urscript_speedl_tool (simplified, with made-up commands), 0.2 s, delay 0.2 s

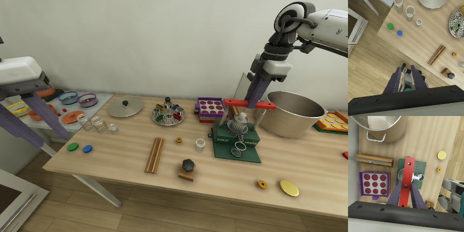R 304 268 387, 0 100 0, -14 0 -99, 30. L -301 224 179, 0 100 0, 82 0 57, 36. Base. Head 0 41. Camera 501, 0 66 75, 100 0 0

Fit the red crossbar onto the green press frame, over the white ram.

right: speedl(in_tool([0.002, 0.000, 0.032, 0.00, 0.00, 0.00]), a=5)
right: rq_move(212)
left: speedl(in_tool([0.000, 0.000, 0.000, 0.00, 0.00, 0.00]), a=5)
left: rq_move(184)
set_base([0.000, 0.000, 0.00])
set_head([0.00, 0.00])
